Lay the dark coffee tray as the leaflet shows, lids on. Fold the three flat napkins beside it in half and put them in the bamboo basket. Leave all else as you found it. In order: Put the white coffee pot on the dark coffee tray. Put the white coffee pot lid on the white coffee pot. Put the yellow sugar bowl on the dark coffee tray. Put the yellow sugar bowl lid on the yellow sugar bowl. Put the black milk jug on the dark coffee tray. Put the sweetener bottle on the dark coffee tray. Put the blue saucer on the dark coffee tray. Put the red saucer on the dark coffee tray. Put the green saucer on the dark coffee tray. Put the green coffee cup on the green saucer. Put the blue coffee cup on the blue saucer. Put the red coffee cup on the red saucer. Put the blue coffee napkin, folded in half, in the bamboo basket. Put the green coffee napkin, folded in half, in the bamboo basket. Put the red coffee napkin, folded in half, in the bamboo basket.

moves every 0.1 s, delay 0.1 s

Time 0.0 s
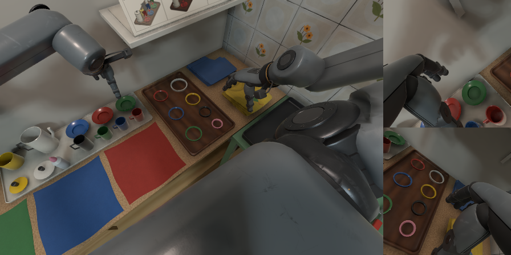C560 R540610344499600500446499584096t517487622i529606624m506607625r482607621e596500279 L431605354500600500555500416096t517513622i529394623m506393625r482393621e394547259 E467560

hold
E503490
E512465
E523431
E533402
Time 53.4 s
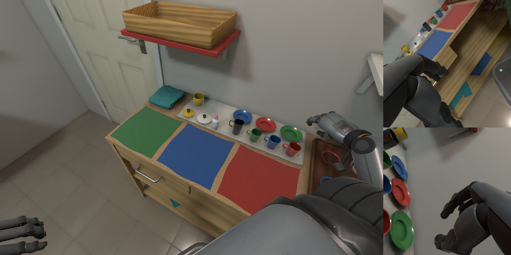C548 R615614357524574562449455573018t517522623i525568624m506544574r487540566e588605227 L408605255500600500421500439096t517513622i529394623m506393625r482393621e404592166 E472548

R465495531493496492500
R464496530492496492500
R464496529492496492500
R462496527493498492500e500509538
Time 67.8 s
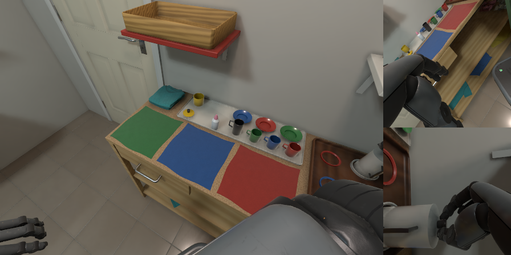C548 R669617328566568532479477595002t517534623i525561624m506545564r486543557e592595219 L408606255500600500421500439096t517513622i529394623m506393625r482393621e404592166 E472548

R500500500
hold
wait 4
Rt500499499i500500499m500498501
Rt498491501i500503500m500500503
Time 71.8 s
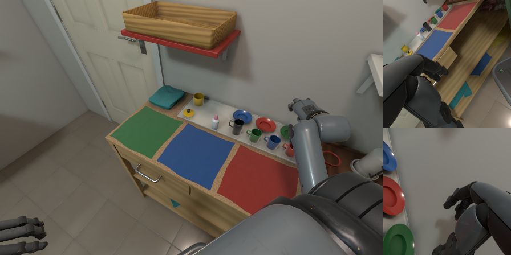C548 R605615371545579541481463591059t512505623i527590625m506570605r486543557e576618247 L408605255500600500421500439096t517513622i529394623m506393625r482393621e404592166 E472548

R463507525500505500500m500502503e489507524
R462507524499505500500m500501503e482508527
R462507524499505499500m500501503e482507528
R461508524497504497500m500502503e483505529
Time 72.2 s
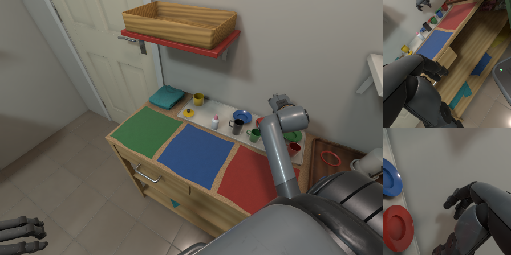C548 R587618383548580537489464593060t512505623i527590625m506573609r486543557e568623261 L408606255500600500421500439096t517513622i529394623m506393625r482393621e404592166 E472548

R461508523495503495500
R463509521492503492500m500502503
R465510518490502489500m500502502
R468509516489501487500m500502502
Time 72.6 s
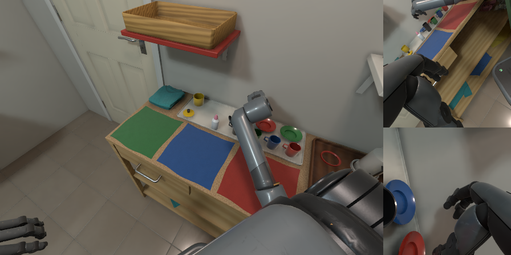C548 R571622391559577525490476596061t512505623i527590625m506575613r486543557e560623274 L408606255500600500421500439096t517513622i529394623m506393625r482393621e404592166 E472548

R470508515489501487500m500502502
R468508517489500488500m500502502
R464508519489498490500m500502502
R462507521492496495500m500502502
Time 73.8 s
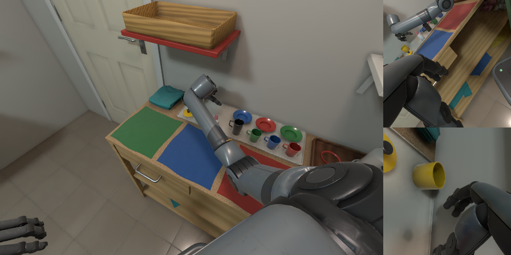C548 R525628419557579522466498594066t512504623i527590625m506583620r486543557e538611306 L408606255500600500421500439096t517513622i529394623m506393625r482393621e404592166 E472548

R468501522499492507500m500503502
R472501520499493506500m500503502
R477501516499495506500m500503502
R484501511500496504500m500503502
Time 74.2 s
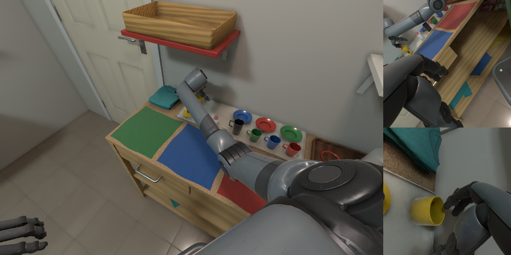C548 R512629428547585525457497590067t512504623i527590625m506587623r486543557e532604313 L408606255500600500421500439096t517513622i529394623m506393625r482393621e404592166 E472548

R490501507500497503500m500503501
R495500503m500502501
hold
R500500500
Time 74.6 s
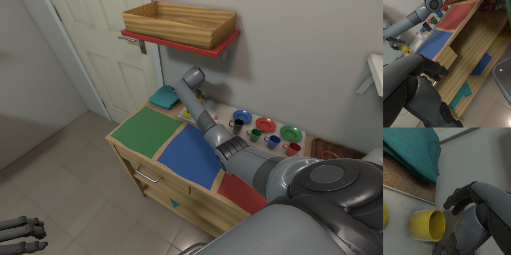C548 R509629430544586527455495589069t512504623i527590625m506590625r486543557e531602314 L408606255500600500421500439096t517513622i529394623m506393625r482393621e404592166 E472548

hold
hold
R500501501
R500503501
R500504501500500501500
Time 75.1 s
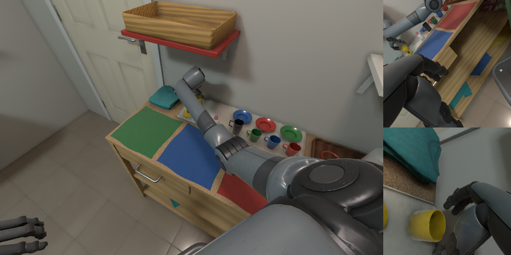C548 R509629430544586527455495589069t512504623i527590625m506590625r486543557e531602315 L408606255500600500421500439096t517513622i529394623m506393625r482393621e404592166 E472548

R500505501
R500506501500500501500
R500506501
R500506501
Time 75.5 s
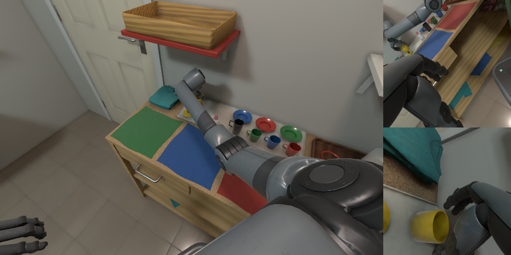C548 R509632431543586527455495589069t512504623i527590625m506590625r486543557e531602315 L408606255500600500421500439096t517513622i529394623m506393625r482393621e404592166 E472548

R500505501
R500505501501499501500
R500505500
R500506500500500500500
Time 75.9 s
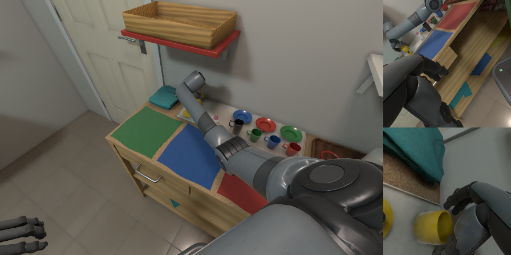C548 R509634431542586527454494589069t512504623i527590625m506590625r486543557e531602314 L408606255500600500421500439096t517513622i529394623m506393625r482393621e404592166 E472548

R500506500
R500505500
R500506500
R500505500
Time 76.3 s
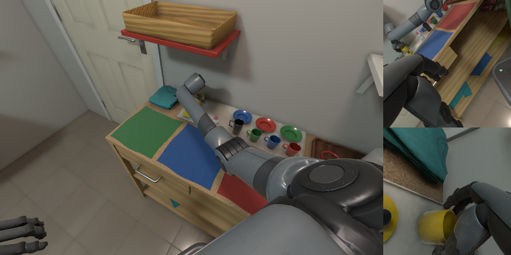C548 R509636431542586527455494589069t512504623i527590625m506590625r486543557e531602314 L408606255500600500421500439096t517513622i529394623m506393625r482393621e404592166 E472548

R500504500
hold
hold
R500500500
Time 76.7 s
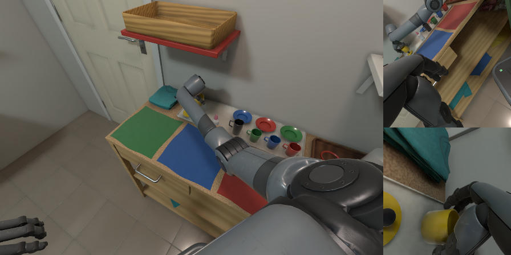C548 R509638431542586527455494589069t512504623i527590625m506590625r486543557e531602314 L408606255500600500421500439096t517513622i529394623m506393625r482393621e404592166 E472548

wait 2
Rt508512500i499490500m500492500
Rt507520500m500493501
Rt506519500i499491500m500493501
Rt503517499i499493500m500493500
Rt503519498m500492500
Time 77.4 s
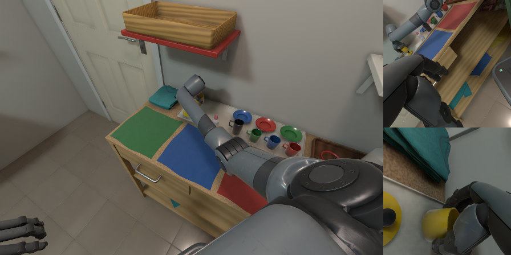C548 R509638431542586527455494589052t518516624i527584625m506584625r486543557e531602314 L408606255500600500421500439096t517513622i529394623m506393625r482393621e404592166 E472548

Rt503519498
Rt503519498
Rt502519498
R500501500t502519498
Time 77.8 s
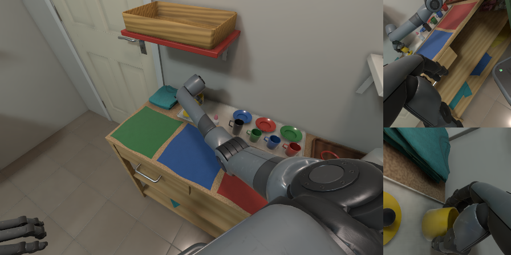C548 R509638431542586527455494589051t519517625i527584625m506584626r486543557e531602314 L408606255500600500421500439096t517513622i529394623m506393625r482393621e404592166 E472548

Rt501519498
hold
hold
R500494500
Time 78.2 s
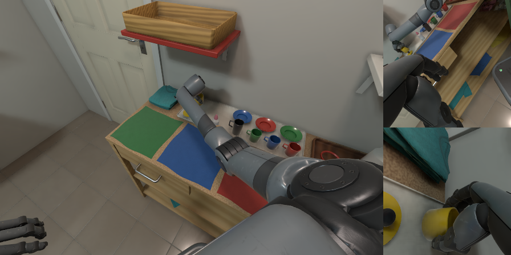C548 R509638431542586527455494589051t518518625i527584625m506585626r486543557e531602314 L408606255500600500421500439096t517513622i529394623m506393625r482393621e404592166 E472548

R501487498
R511484491500500500500
R522486484499500499500
R531489479
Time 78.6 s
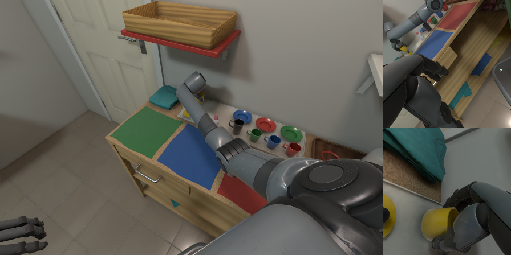C548 R511634429542586527454494589051t518518626i527585625m506585626r486543557e533604313 L408606255500600500421500439096t517513622i529394623m506393625r482393621e404592166 E472548

R535492478499500499500
R537494477498500498500
R536494477498500498500
R536494477498501498500
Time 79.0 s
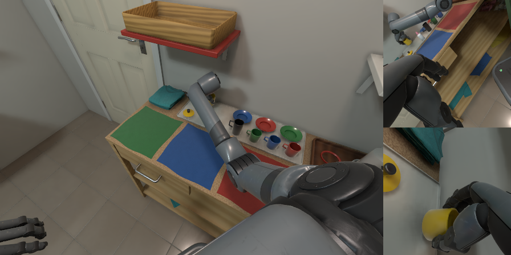C548 R527630419544586526454497589050t518518626i527584625m506585627r486543557e543613303 L408605255500600500421500439096t517513622i529394623m506393625r482393621e404592166 E472548

R537495477
R538496478499501499500
R538497479499502499500
R538497480
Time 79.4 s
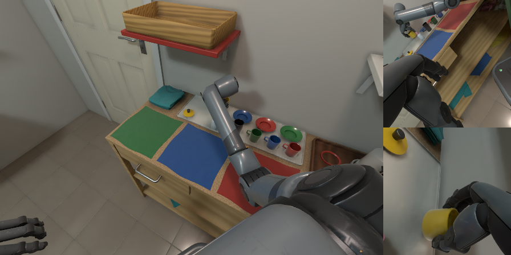C548 R541628410546586524455499589050t518518626i527584625m506585627r486543557e549617297 L408606255500600500421500439096t517513622i529394623m506393625r482393621e404592166 E472548

R538498480499502500500
R539498480499503500500
R539499480500503500500
R539499480500503500500
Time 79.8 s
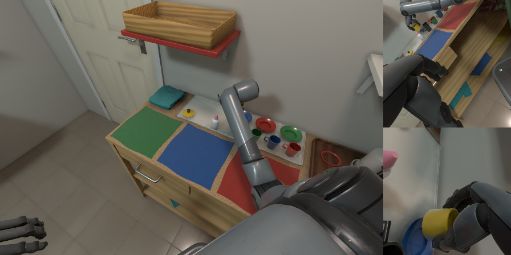C548 R557627401547586522458500591050t518518626i527584625m506585627r486543557e557620289 L408606255500600500421500439096t517513622i529394623m506393625r482393621e404592166 E472548

R539499480500503500500
R539499480500503499500
R538499481500503499500
R538498481499503500500
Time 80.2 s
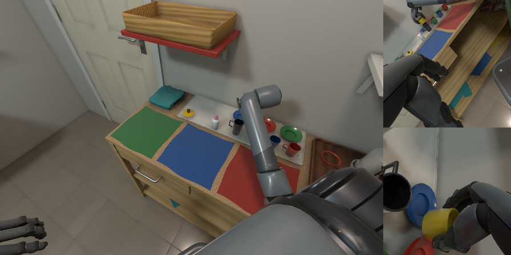C548 R574627392548586520462500592050t518518626i527584625m506585627r486543557e564621281 L408606255500600500421500439096t517513622i529394623m506393625r482393621e404592166 E472548

R539498480499503500500
R539499480500503500500
R538499480500502500500
R538499479500502500500
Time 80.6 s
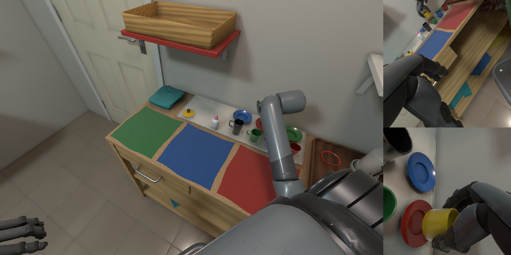C548 R591627384549586518465500594050t518518626i527584625m506585627r486543557e570621273 L408606255500600500421500439096t517513622i529394623m506393625r482393621e404592166 E472548

R538499478
R536499475500499500500
R534499472500497500500e511497476
R531500468500494500500
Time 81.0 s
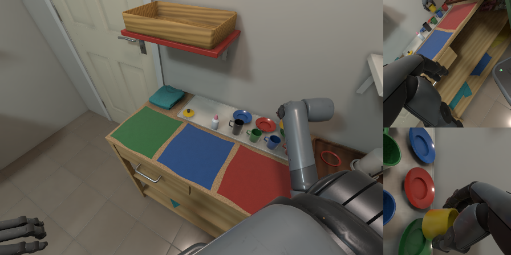C548 R607627374549586517466500594050t518518626i527584625m506585627r486543557e576619265 L408606255500600500421500439096t517513622i529394623m506393625r482393621e404592166 E472548

R528501466500492500500
R526501464500491500500
R525501463500490500500
R524501463500490500500
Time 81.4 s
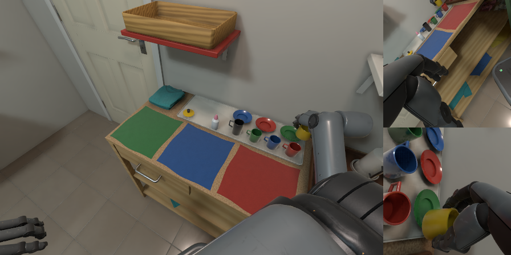C548 R620627360547586523456501590050t518518626i527584625m506585627r486543557e581617251 L408605255500600500421500439096t517513622i529394623m506393625r482393621e404592166 E472548

R524501462500491501500e506489470
R523501462500493501500
R522501462500496500500
R521501461
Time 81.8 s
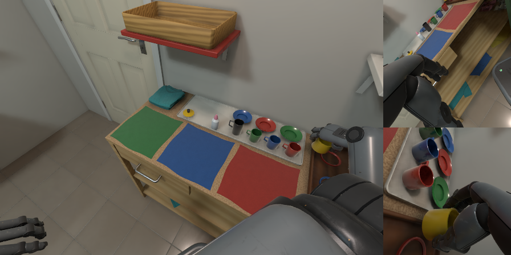C548 R631628342543586529443500582050t519518626i527584625m506585627r486543557e584611235 L408605255500600500421500439096t517513622i529394623m506393625r482393621e404592166 E472548

R520501461
R519501461500502500500
R519501461500504500500
R519501461500505500500e489495482
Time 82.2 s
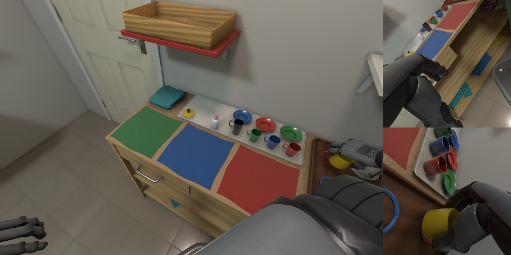C548 R639628327543585529444500583050t519518626i527584625m506585627r486543557e582608227 L408605255500600500421500439096t517513622i529394623m506393625r482393621e404592166 E472548

R519501461500504500500e490495484
R518501462500504500500e491494484
R517501465500504500500e493493486
R517503473e498494491
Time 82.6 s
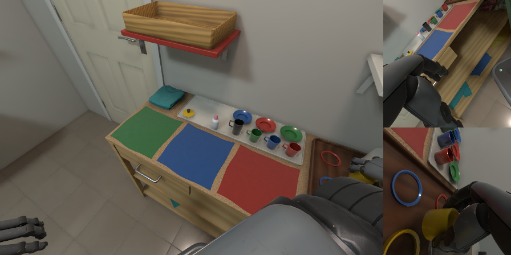C548 R648629308545585526450500586050t519518626i527584625m506585627r486543557e577605217 L408605255500600500421500439096t517513622i529394623m506393625r482393621e404592166 E472548

R516506482499499500500e503496497
R512508492499497500500e506497501
R509507499500497500500
R505504501500498500500
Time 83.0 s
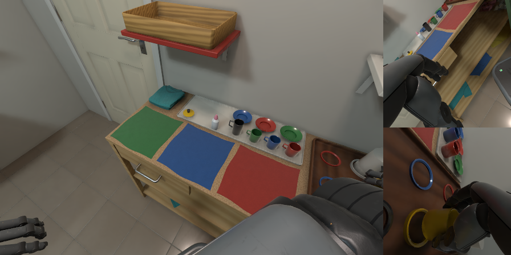C548 R653632302545586526449501586050t519518626i527584625m506585627r486543557e578604217 L408606255500600500421500439096t517513622i529394623m506393625r482393621e404592166 E472548

hold
hold
R499500500
R500501499
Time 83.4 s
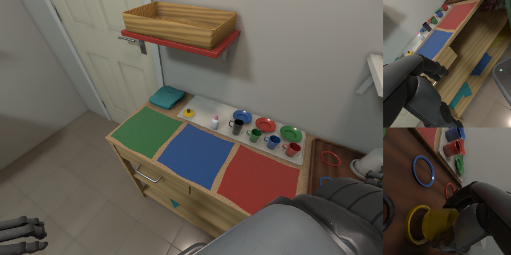C548 R654633302544586527447501585050t519518626i527584625m506585627r486543557e579603217 L408606255500600500421500439096t517513622i529394623m506393625r482393621e404592166 E472548

R500502499
R499504498501500500500
R498505497
R499505497
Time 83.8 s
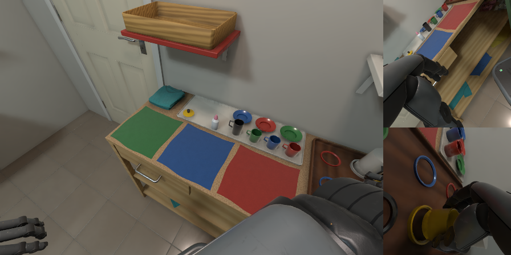C548 R654635301544585528447500585050t519518626i527584625m506585627r486543557e578604217 L408606255500600500421500439096t517513622i529394623m506393625r482393621e404592166 E472548

R500505499500500501500
R500505500
R500505500
R500506500
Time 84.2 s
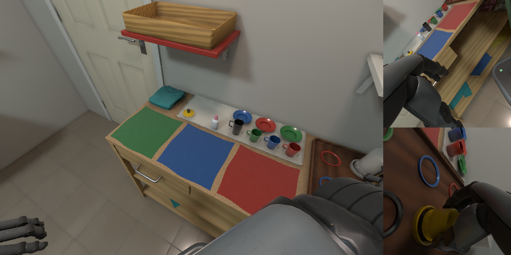C548 R654637301543586528447499585050t519518626i527584625m506585627r486543557e578604217 L408606255500600500421500439096t517513622i529394623m506393625r482393621e404592166 E472548

R500506500
R500505499
R500505499
R499505500
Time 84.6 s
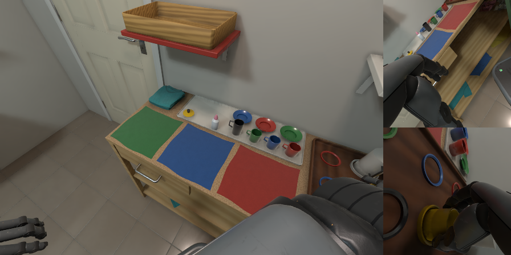C548 R654639301543586528447499585050t519518626i527584625m506585627r486543557e577605217 L408606255500600500421500439096t517513622i529394623m506393625r482393621e404592166 E472548

R499504500
R500500500
hold
hold
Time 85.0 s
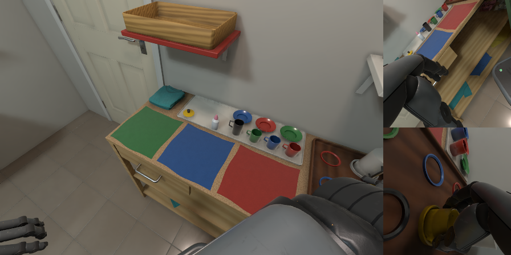C548 R654639301543586528447499585050t518518626i527584625m506585627r486543557e577605217 L408606255500600500421500439096t517513622i529394623m506393625r482393621e404592166 E472548

R500500500
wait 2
Rt501489499i501507500m500508500
Rt504478498i501510499m500510500
Rt508479498i501510499m500510500
Rt503481497i501507499m500506499
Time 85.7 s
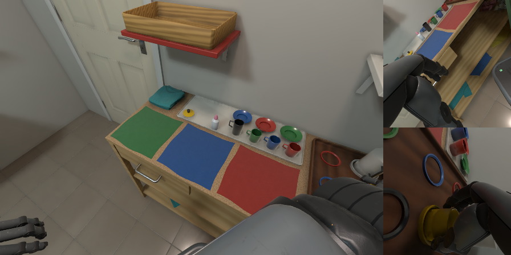C548 R654639301543586528447499585063t519511625i527589625m506591627r486543557e577605217 L408606255500600500421500439096t517513622i529394623m506393625r482393621e404592166 E472548

Rt498494498i500502500m500501499
Rt496502500i500499501m500499499
Rt497506501m500498499
Ri500499500
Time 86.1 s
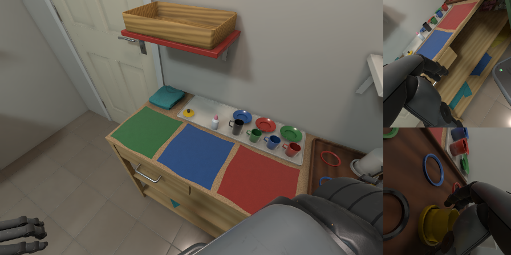C548 R654639301543586528447499585082t521497623i528595625m506595626r486543557e577605217 L408606255500600500421500439096t517513622i529394623m506393625r482393621e404592166 E472548

Rt499503501
Rt500502500
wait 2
R500497500
R499493500
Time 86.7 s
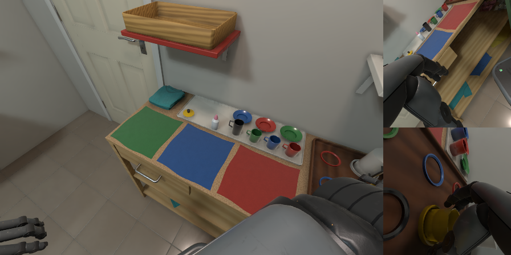C548 R654639301543586528447499585076t520502624i528594625m506594625r486543557e577605217 L408606255500600500421500439096t517513622i529394623m506393625r482393621e404592166 E472548

R499487500
R499483500
R497482501502500500500
R494482502503500500500
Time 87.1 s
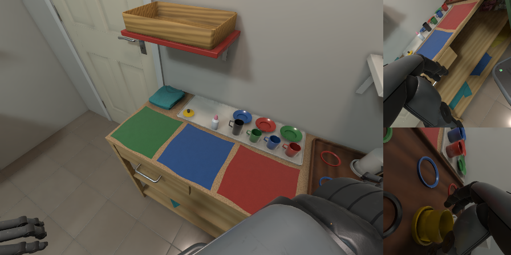C548 R654633301543586528447499585076t520502624i528594625m506594625r486543557e578603216 L408606255500600500421500439096t517513622i529394623m506393625r482393621e404592166 E472548

R490483503504501500500
R488485503506502500500
R489489503505501500500
R492492502504501500500
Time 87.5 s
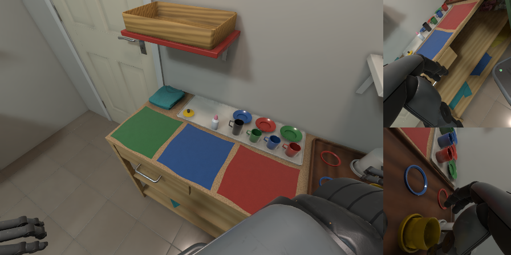C548 R650627302544584532448494585076t520502624i528594625m506594625r486543557e575604215 L408606255500600500421500439096t517513622i529394623m506393625r482393621e404592166 E472548

R496496502
R499499501501500500500
R500500500
hold
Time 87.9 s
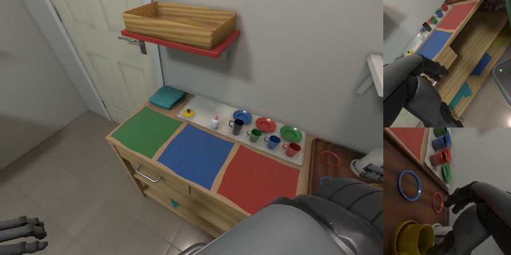C548 R648625303544582535449491585076t520502624i528594625m506594625r486543557e573604214 L408606255500600500421500439096t517513622i529394623m506393625r482393621e404592166 E472548

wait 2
Rt499499500i500499500m500467485r500498504
Rt498499500m500454471r500499505
Rt497494500i500504500m500460463r500499505
Rt499492500i501509500m500482471r500499505
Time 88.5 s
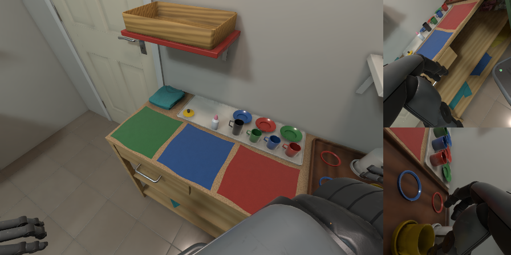C548 R648625303544582535449491585061t519501624i528593625m506564612r487541560e573604214 L408606255500600500421500439096t517513622i529394623m506393625r482393621e404592166 E472548

Rt499489499i501511499m500493484r500499505
Rt500491498m500496491r500499504
Rm500498493
Rm500499494
